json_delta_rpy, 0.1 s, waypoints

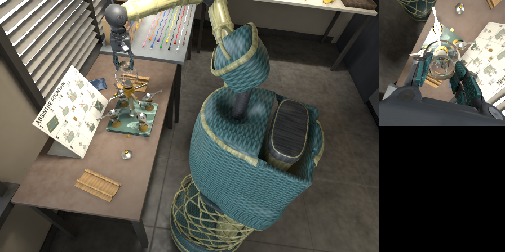R 629 -146 1160, 0 1 -100, 84 55 0, 52. Base. Camera 34 593 1869, 19 -59 -78, -92 -39 7

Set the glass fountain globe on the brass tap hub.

{"arm": {"position": {"x": 0.0, "y": 0.0, "z": -4.0}, "grip": 0.38}, "base": {"forward": 0.0, "left": 0.0, "turn_left": -0.1}}
